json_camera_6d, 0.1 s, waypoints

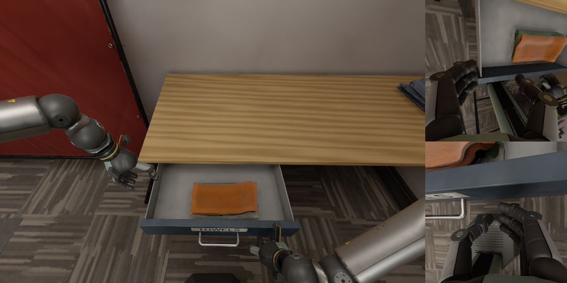R 169 366 661, -14 26 96, 99 8 13, 9, tips 0 -14 145, 23 12 146, 0 12 147, -23 12 147. L -235 125 632, 32 62 71, 95 -20 -25, 70, tips 0 45 145, 23 -43 147, 0 -43 147, -23 -43 147. Base. Head 0 49. Camera 1442, 0 -66 -75
{"right": {"position": [0.169, 0.366, 0.661], "rotation": [0.042, -0.963, 0.268, 0.989, 0.079, 0.127], "gripper": 0.009, "thumb": [0.000, -0.014, 0.145], "index": [0.023, 0.012, 0.146], "middle": [0.000, 0.012, 0.147], "ring": [-0.023, 0.012, 0.147]}, "left": {"position": [-0.235, 0.125, 0.632], "rotation": [0.016, -0.756, 0.654, 0.947, -0.198, -0.251], "gripper": 0.070, "thumb": [0.000, 0.045, 0.145], "index": [0.023, -0.043, 0.147], "middle": [0.000, -0.043, 0.147], "ring": [-0.023, -0.043, 0.147]}, "base": [0.000, 0.000, 0.000], "head": [0.001, 0.850]}

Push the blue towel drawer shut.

{"right": {"position": [0.169, 0.353, 0.672], "rotation": [0.039, -0.959, 0.280, 0.989, 0.077, 0.130], "gripper": 0.009, "thumb": [0.000, -0.015, 0.145], "index": [0.023, 0.012, 0.147], "middle": [0.000, 0.012, 0.147], "ring": [-0.023, 0.012, 0.147]}, "left": {"position": [-0.235, 0.125, 0.632], "rotation": [0.004, -0.756, 0.654, 0.947, -0.208, -0.246], "gripper": 0.070, "thumb": [0.000, 0.045, 0.145], "index": [0.023, -0.043, 0.147], "middle": [0.000, -0.043, 0.147], "ring": [-0.023, -0.043, 0.147]}, "base": [-0.001, 0.001, 0.000], "head": [0.001, 0.852]}
